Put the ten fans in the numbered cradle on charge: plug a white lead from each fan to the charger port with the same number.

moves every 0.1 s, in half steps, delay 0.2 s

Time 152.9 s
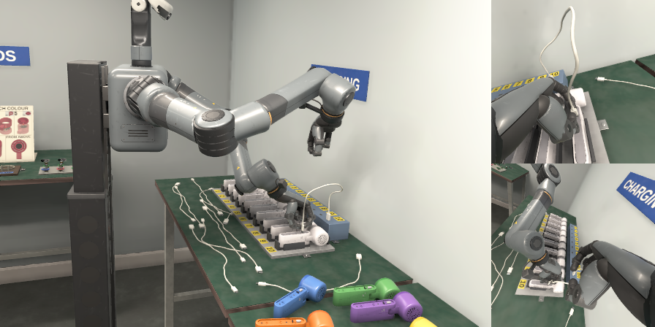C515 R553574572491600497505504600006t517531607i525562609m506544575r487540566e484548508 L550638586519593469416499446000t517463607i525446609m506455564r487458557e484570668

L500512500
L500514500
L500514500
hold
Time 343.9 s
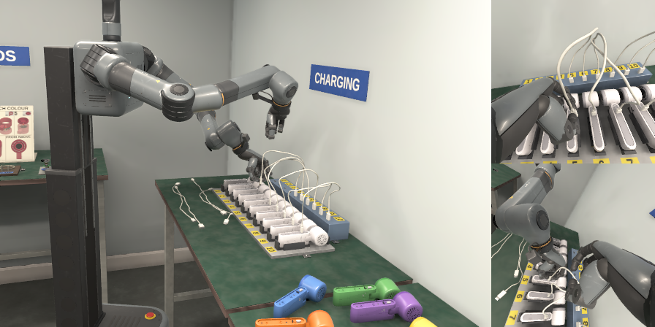C515 R524575640492600497505503600006t517531608i525562609m506544575r487540567e451540579 L520625657518591463418492443000t517465607i524448609m506455563r487458557e450561740

R497488486 L507534513504504496500
R498496498 L503522508
L500510504
hold
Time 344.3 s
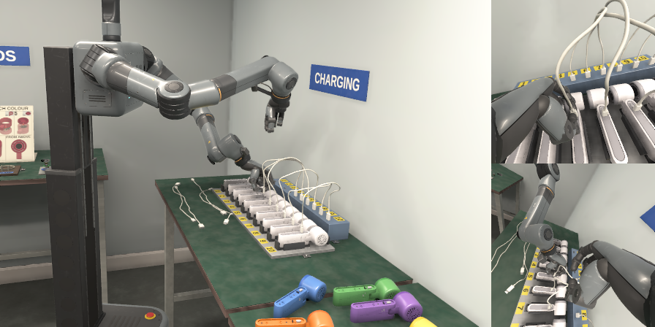C515 R523571635491600497505503600006t517531608i525562609m506544575r487540567e451539577 L523635661520592465416498447000t517465607i524448609m506455563r487458557e448564740

R500500500 L500500500
hold
R500500498 L500500498
L500502500502500500500
L500504500504500500500
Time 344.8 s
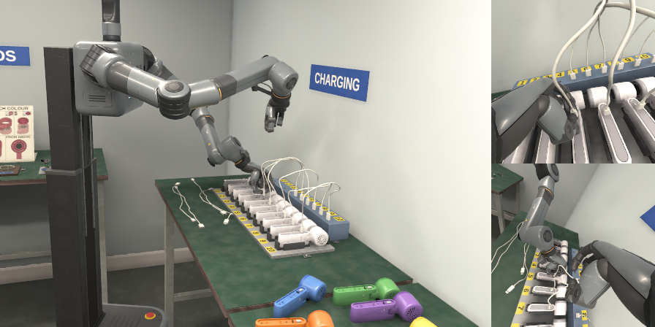C515 R523571635491600497505503600006t517531608i525562609m506544575r487540567e451539577 L523636662520592465416498446000t517465607i524448609m506455563r487458557e448564740

L500506500504502502500
L500508500504502502500
L500508500
L500508500
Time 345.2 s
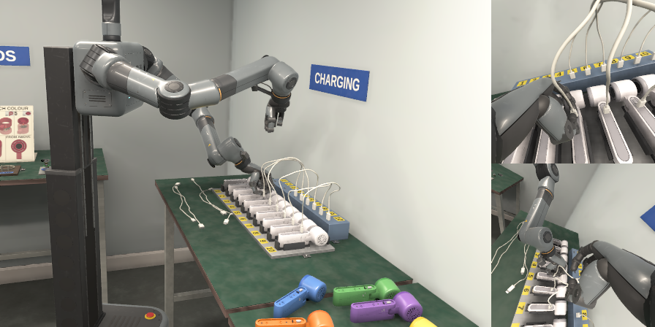C515 R523571635491600497505503600006t517531608i525562609m506544575r487540567e451539577 L523637662519593468415499447000t517465607i524448609m506455563r487458557e449564738

L500510500
L500512500
Le503498494
hold
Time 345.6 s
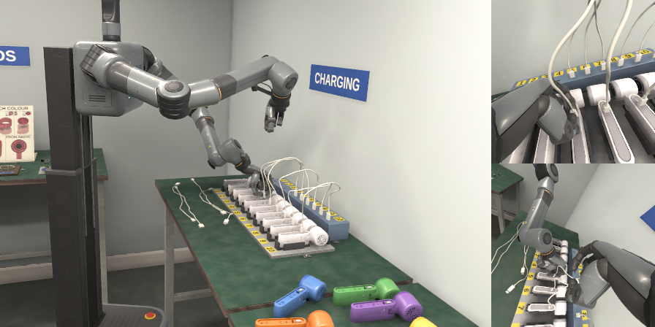C515 R523570635491600497505503600006t517531608i525562609m506544575r487540567e451539577 L523638662520593468415500447000t517465607i524448608m506455563r487458557e448565738

hold
hold
L498504500
hold
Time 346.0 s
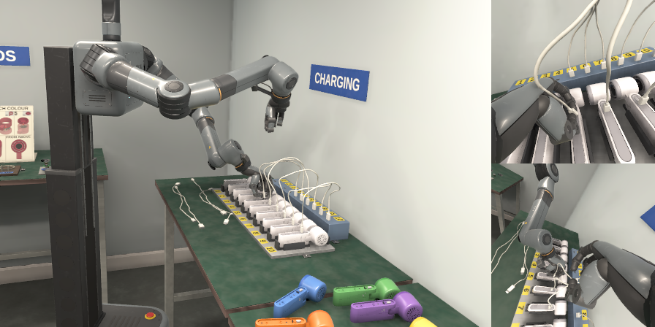C515 R523571635491600497505503600006t517531608i525562609m506544575r487540567e451539577 L523639662519593468415499447000t516465607i524448609m506455563r487458557e449564737

L498498498
L500488496
L502484496
L502488500
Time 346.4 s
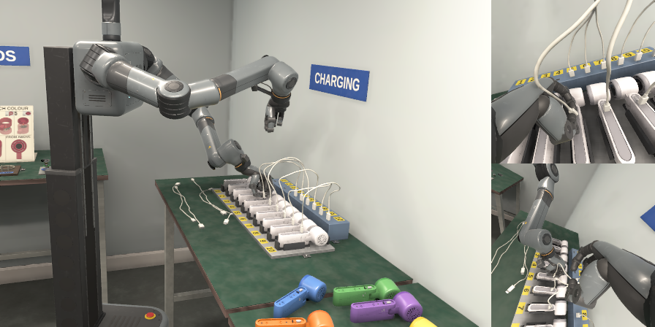C515 R523571635491600497505503600006t517531608i525562609m506544575r487540567e451539577 L523638661519593468415499447000t516465607i524448609m506455563r487458557e449564737

hold
hold
R500500502
hold
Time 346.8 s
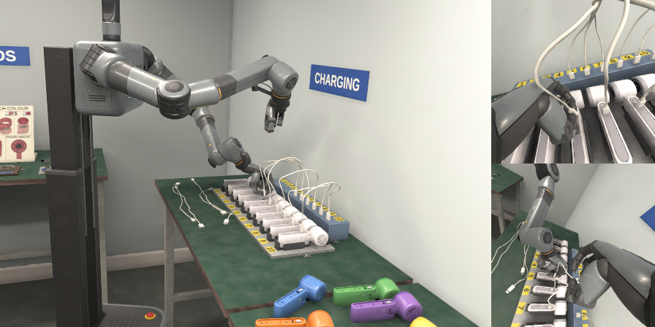C515 R523571635491600497505503600006t517531608i525562609m506544575r487540567e451539577 L523637661519593468415499447000t516465607i524448609m506455563r487458557e449563738

hold
L500500500506500501500
L500498500512500505500
L500498500519500506500
L500498500523502508500
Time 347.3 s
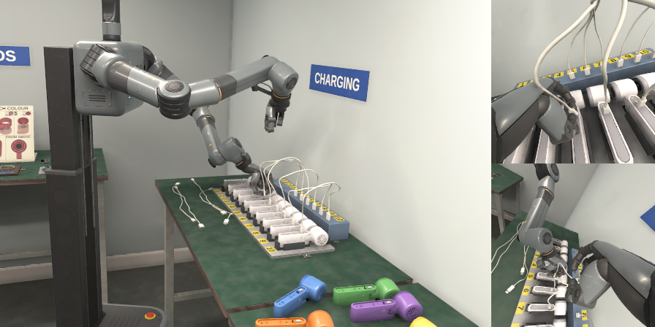C515 R523571635491600497505503600006t517531608i525562609m506544575r487540567e451539577 L523637662518594472415500447000t516465607i524448609m506455563r487458557e450563736

L498498500523502508500
R500500498 L500498500519502506500
L498500500512502505500
L500500500508500503500
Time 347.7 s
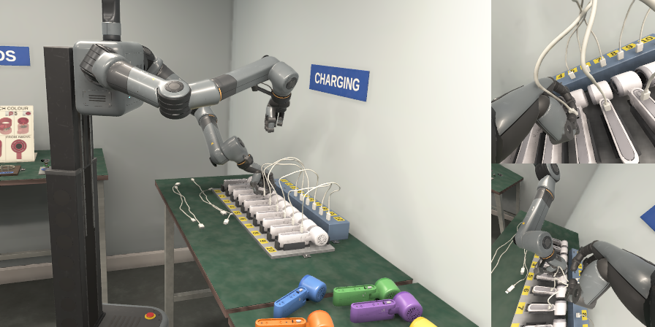C515 R523571635491600497505503600006t517531608i525562609m506544575r487540567e451539577 L523637662513598487414504449000t516465607i524448609m506455563r487458557e452561731

L500500500
L500500500502500502500
hold
hold
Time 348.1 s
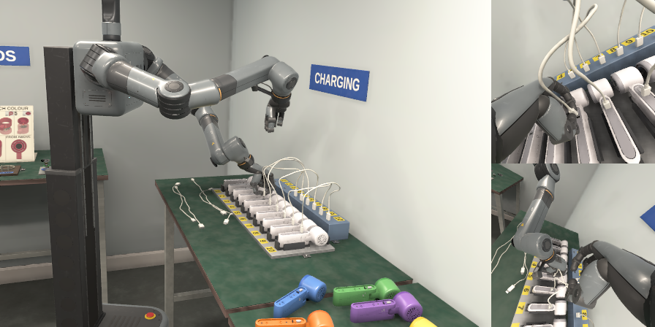C515 R523571635491600497505503600006t517531608i525562609m506544575r487540567e451539577 L523637662511599491414504449000t516465607i524448609m506455563r487458557e453561729

hold
L500502500500500498500
L500504500
L498506500
L500506500498498498500
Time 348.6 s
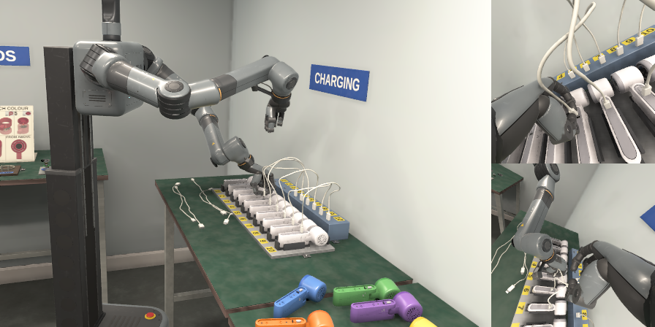C515 R523571635491600497505503600006t517531608i525562609m506544575r487540567e451539577 L523637662511599491414505449000t516465607i524448609m506455563r487458557e453561729

L500506500e502498498
L500508500500500500500
L500510500
L498512500
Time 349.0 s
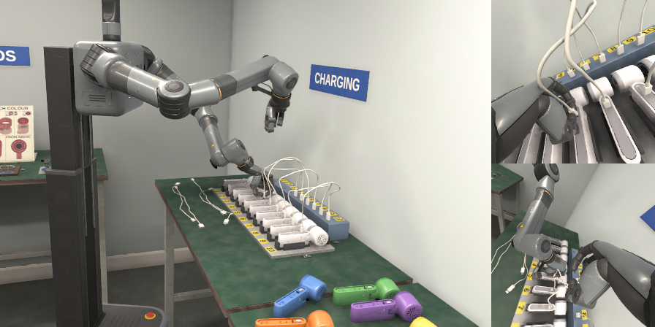C515 R523571635491600497505503600006t517531608i525562609m506544575r487540567e451539577 L523639662512599490415505448000t516465607i524448609m506455563r487458557e453561728

R500500500
hold
hold
hold
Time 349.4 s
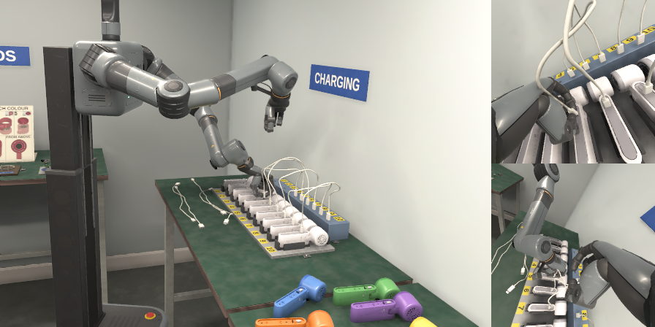C515 R523570635491600497505503600006t517531608i525562609m506544575r487540567e451539577 L523639662512599490414506448000t516465607i524448609m506455563r487458557e453562728

L500498498
L500488496
L502486496
L500492500
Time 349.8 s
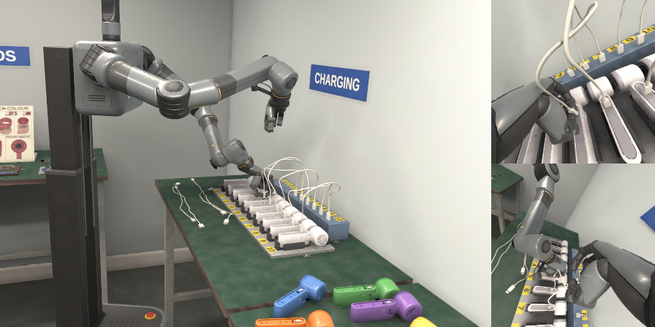C515 R523571635491600497505503600006t517531608i525562609m506544575r487540567e451539577 L523638662512599490414505448000t516465607i524448609m506455563r487458557e453562728

hold
hold
R500500502 L500500502
hold
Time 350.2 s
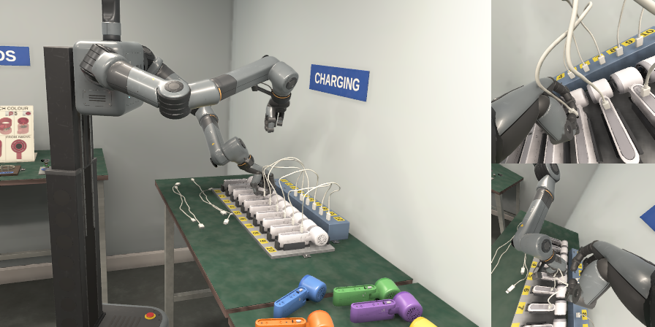C515 R523571635491600497505503600006t517531608i525562609m506544575r487540567e451539577 L523637662512599490414505449000t516465607i524448609m506455563r487458557e453561729

hold
hold
L498500500
L496502502502500502500
L498504502
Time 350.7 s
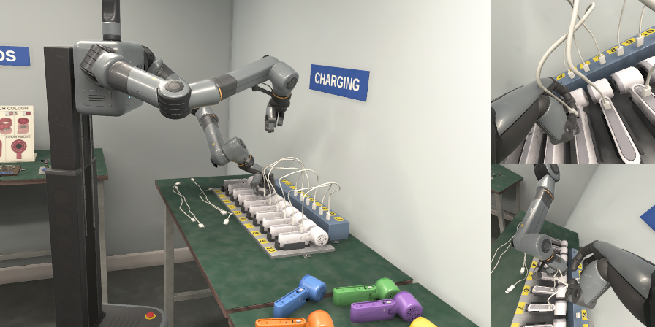C515 R523571635491600497505503600006t517531608i525562609m506544575r487540567e451539577 L523637662512599491414505449000t516465607i524448609m506455563r487458557e453561729

L500504500502502500500
L500504500
L498502502
L500502498
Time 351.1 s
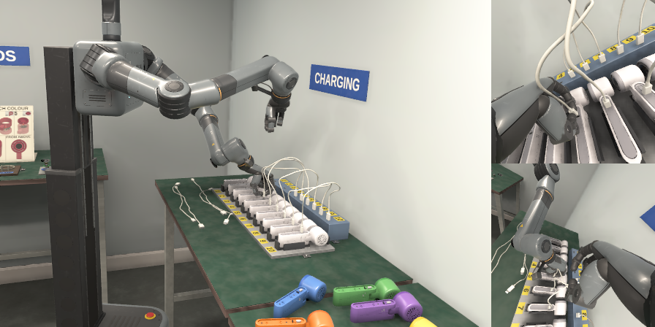C515 R523571635491600497505503600006t517531608i525562609m506544575r487540567e451539577 L523638662511599492414505449000t516465607i524448609m506455563r487458557e453561728

L502502496
L500502498
R500500498 L498502502
L498504502
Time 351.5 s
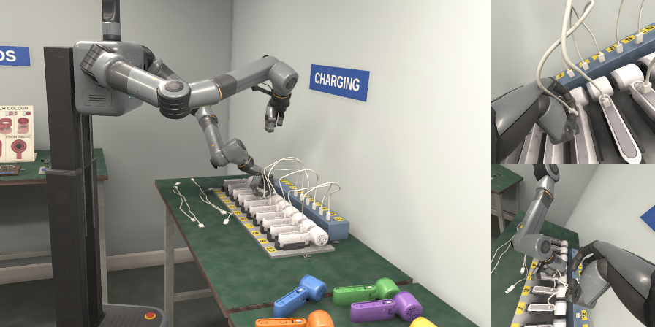C515 R523571635491600497505503600006t517531608i525562609m506544575r487540567e451539577 L523638662511599492414506449000t516465607i524448609m506455563r487458557e453561728

L500504500
L500506498
L500510498
hold
